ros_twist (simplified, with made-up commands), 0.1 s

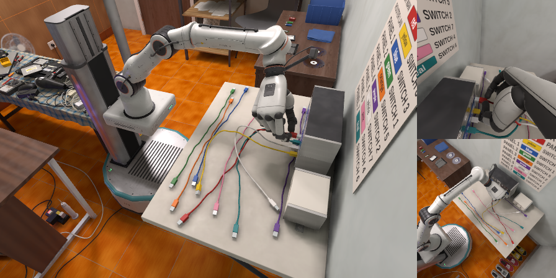R 845 -209 118, 46 -7 -89, -17 -99 -1, 0, tips 25 52 154, 27 81 157, 9 64 89, -14 60 79, -31 60 73. Base. Camera 835 -800 698, -29 62 -73, 93 37 -5

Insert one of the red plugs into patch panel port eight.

twist: {linear: {x: 0.005, y: 0.004, z: 0.006}, angular: {x: 0.00, y: 0.04, z: 0.00}}
gripper: {position: 0.000}
thumb: {thumb_x: 0.000, thumb_y: 0.000, thumb_z: 0.000}
index: {index_x: 0.000, index_y: 0.000, index_z: 0.000}
middle: {middle_x: 0.000, middle_y: 0.000, middle_z: 0.000}
ring: {ring_x: 0.000, ring_y: 0.000, ring_z: 0.000}
little: {little_x: 0.000, little_y: 0.000, little_z: 0.000}
cmd_vel: {linear: {x: 0.000, y: 0.000}, angular: {z: 0.00}}
